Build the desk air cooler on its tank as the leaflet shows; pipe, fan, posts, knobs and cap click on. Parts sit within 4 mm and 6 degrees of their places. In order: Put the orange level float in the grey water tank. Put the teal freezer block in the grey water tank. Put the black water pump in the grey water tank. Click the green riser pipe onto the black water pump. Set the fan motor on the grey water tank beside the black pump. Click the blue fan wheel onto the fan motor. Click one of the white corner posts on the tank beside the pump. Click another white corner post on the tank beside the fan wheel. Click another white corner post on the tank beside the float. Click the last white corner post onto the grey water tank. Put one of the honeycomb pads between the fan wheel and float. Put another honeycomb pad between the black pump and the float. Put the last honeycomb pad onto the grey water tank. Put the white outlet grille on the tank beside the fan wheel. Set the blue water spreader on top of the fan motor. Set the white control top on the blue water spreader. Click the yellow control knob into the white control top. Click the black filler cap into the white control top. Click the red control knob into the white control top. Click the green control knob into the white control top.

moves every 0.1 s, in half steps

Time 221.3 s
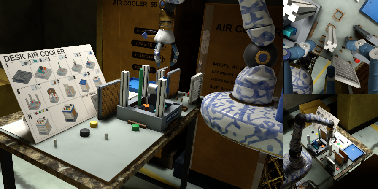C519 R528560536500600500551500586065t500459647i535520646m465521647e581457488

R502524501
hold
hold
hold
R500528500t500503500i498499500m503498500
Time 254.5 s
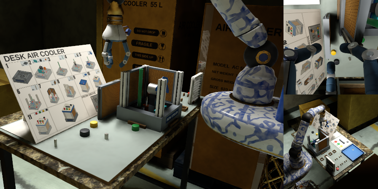C519 R475556493500600500553500415040t500472646i524514647m476514647e555472488

R494516498498444499500
R495520496497446501500
R495530496499454502500
R494542498500466500500e487512502
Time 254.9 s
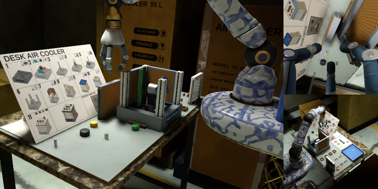C519 R474561492500600499581500442040t500472646i524514647m476514647e553474491

R496548499500482500500
R498544499
R500524500
hold
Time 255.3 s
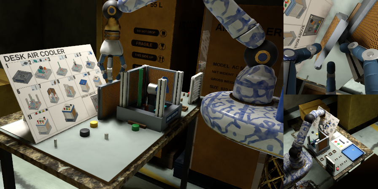C519 R474570492500600499586500449040t500472646i524514647m476514647e550477491

hold
R500500500
R500504500t500502500i497499500m502498500
R502516501t500505500i496497500m504497500
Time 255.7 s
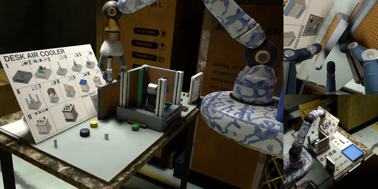C519 R474570492500600499586500449037t500473646i523514647m477514647e550477491

R502528501500498500500i496497500m504497500
R500532500t500505500i496497500m504497500
R500532500t500505500i495498500m504497500
R502524501t500505500i495498500m504497500
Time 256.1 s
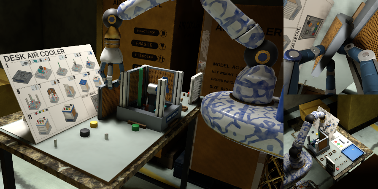C519 R474577492500600499586500449026t500479646i519510647m481510647e548479492

R502516501t500505500i495497500m505498500
R500508500t500499500i495497500m501500500
Ri495496500m499500500
Ri495496499
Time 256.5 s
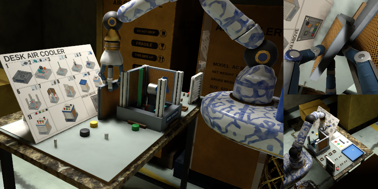C519 R474579492500600499586500449021t500478647i513508648m484510647e548480492

Ri494496499
Ri498498499m501499500
Rt500508497i493495496m508495496
Rt500514494i487491491m515491492
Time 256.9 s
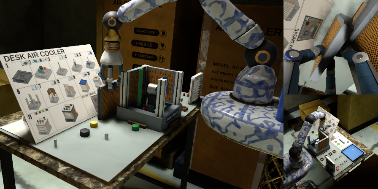C519 R474579492500600499586500449016t500479647i509507646m487508645e548480492

Rt500517492i483488487m518490489
R500494500i486487489m512492493
R500474500t500517492i490487491m507492495
R500448500i490487492
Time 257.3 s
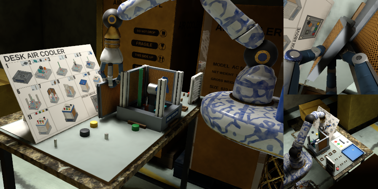C519 R474575492499600499586500449009t500480646i505507644m492507643e548479492

R503418499t500516493i491486492
R503398499m506491496
R503384499
R503376499i492485492
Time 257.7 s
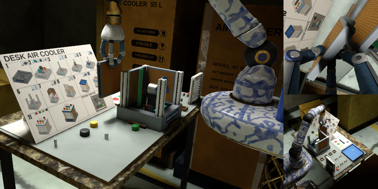C519 R474552492499600499586500449009t500480646i505507644m492506643e554473491

R505372498
R508376496500504500500i492485492m505491495
R508400496501522498500
R508426495501540498500t500517492i493484492m504491496
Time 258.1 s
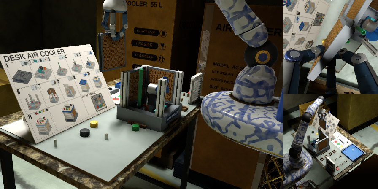C519 R475528491499600500580500440009t500480647i505506645m492506643e558469489

R512452491503550499500
R519466488503554499500
R528484482503554499500
R535500481503554499500t500518491i494484492m503491496
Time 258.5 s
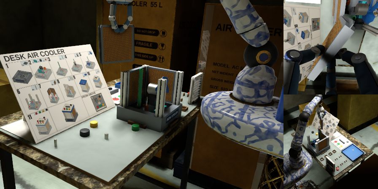C519 R480522488500600501550501414009t500479647i505506645m492506644e561467485

R538504478503554499500
R538504478502554501500i495483493m502491497
R538504478502556501500
R538504478502554501500
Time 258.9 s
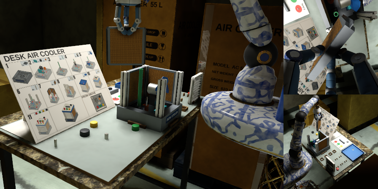C519 R489523483501600503511503401009t500479647i505506645m492505644e569461482

R538504478502554501500
R538504478502554501500i495484493m501490497
R535504479504554501500
R536504477504552499500
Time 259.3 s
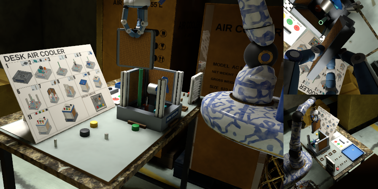C519 R497524478501600505471505405009t500479647i505505645m491505644e577457478

R535504479502544501500
R533506480502536501500
R530512483500522500500
R520518486500508500500
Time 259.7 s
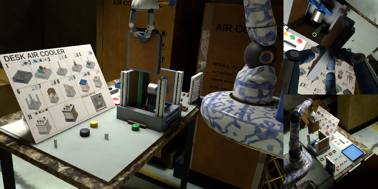C519 R503527474502600505450505414009t500479647i505505645m491505644e583455476

R511512493
hold
hold
Rt500519490i496485493m500490497
hold
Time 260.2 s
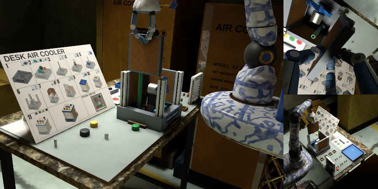C519 R504528474502600505450506414009t500479647i505505645m491505644e584454476

R500502500500494500500
R501506498499490502500
R501508498
R500510500500498500500
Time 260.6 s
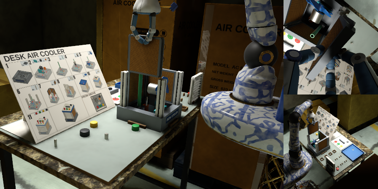C519 R504529473501600505454505411009t500479646i505505645m491505644e585454476

R500510500
R500510500
R500510500
R499512502
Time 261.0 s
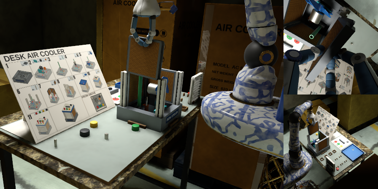C519 R504531473501600505454505411009t500479646i505505645m491505644e584454476

R499500502
hold
hold
hold
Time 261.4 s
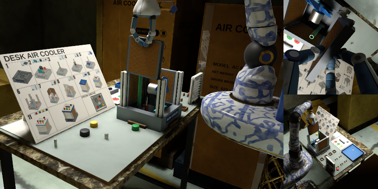C519 R504531473501600505454505411010t500479646i505505645m491505644e584454476

hold
hold
R497490501497498497500
R497480503494498493500
R497486501495498496500
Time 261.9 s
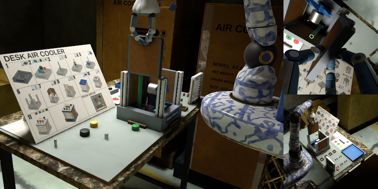C519 R504529474503600503455504411010t500479646i505505645m491505644e583455477

R500494500
hold
hold
R500500500
R501502498502500501500
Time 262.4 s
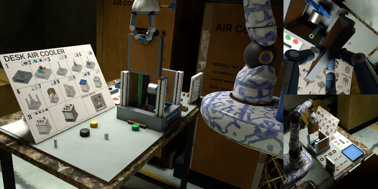C519 R504528474504600502455504411010t500479646i505505645m491505644e583455477

R501506498
R501508498501500503500
R502510501
R502510501
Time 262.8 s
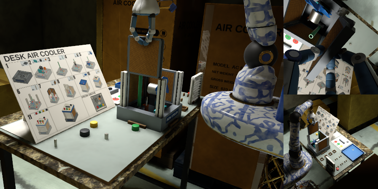C519 R504530473503600503455504411010t500479646i505505645m491505644e584455477

R500510500
R500512500
R500510500
R500506500
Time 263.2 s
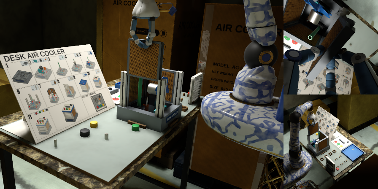C519 R504533473502600503455504411010t500479646i505505645m491505644e583455477

hold
hold
R501524503
R501550503
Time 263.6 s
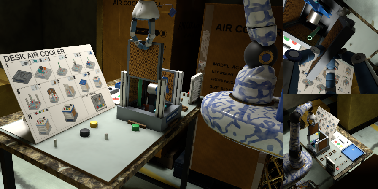C519 R504535473502600503455504411010t500479646i505505645m491505644e583455477

R500568500
R500578500
R502582501
R502578501
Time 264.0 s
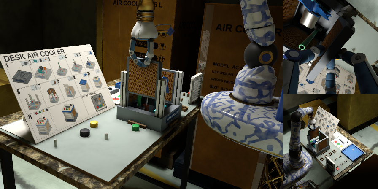C519 R504550474503600504455504411010t500479646i505505645m491505644e578457477

R502568501
R501558503
R501538503
R499520502
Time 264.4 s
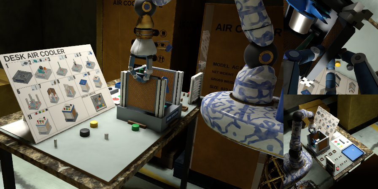C519 R504564474503600503455504411010t500479646i505506645m491505644e573459477

R499508502
R502502501
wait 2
R500500500t500510496i497494497m501496499
R500498500t500499500i499500500m501500500
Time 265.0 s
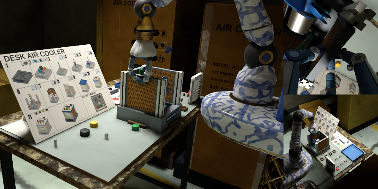C519 R504565474502600504455504411010t500479646i505506645m491505644e572459477

Ri501500500m499500500
Rt500499500i502500500m498500500
Rt500499500i503500500m497501500
Rt500498500i503501500m497501500
Rt500491500i515506501m488506502
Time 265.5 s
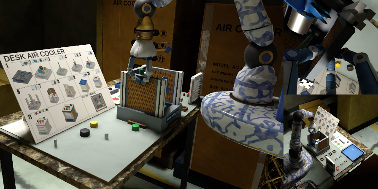C519 R504565474502600504455504411016t500476647i507508645m489507644e572459477

R500496500i520508501m488506502
R502476501t500496500i515506501m490505502
R501454503t500501500i506503501m495503501
R505446508t500504500
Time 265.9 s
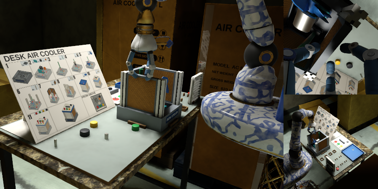C519 R505558474502600504455504411041t500470647i524515646m477513646e575458477

R513452516500504500500t500503500
R534462540500516500500
R555472565500530500500
R567484578500542500500
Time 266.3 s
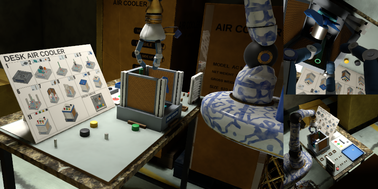C519 R513551484502600503441504419039t500472647i524515647m476513646e585454478

R570494583500550500500
R570502583498554499500
R570504583500556500500
R570504583500556500500
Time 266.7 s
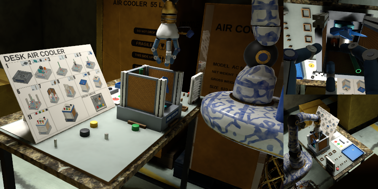C519 R529551503502600501414502449039t500472647i524515647m476513646e596452480

R572504584500556500500
R572506584500556500500
R570506583502556501500
R570504583502556501500
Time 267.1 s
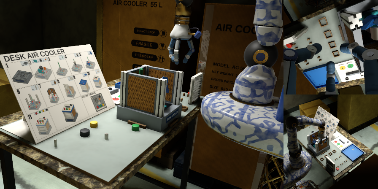C519 R545552521501600500401501490039t500472647i524515647m476513646e603451480

R572506584502556501500
R570508583502554501500
R570510583502554501500
R570520583502554501500
